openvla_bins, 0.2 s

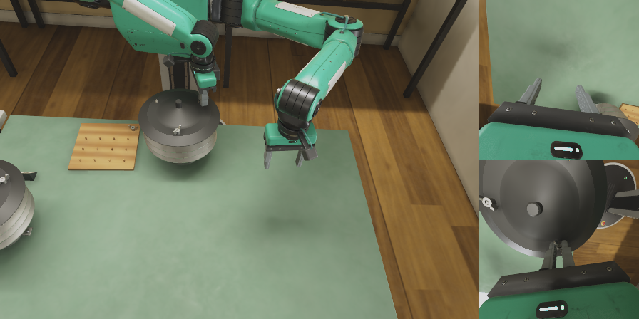R -109 -180 1077, -7 61 79, -31 -77 56, 12. L 108 7 898, -7 62 79, -99 4 -12, 70. Camera 945, 8 -61 -79

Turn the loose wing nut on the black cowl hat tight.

128 128 128 128 129 130 79 128 128 128 128 128 128 163
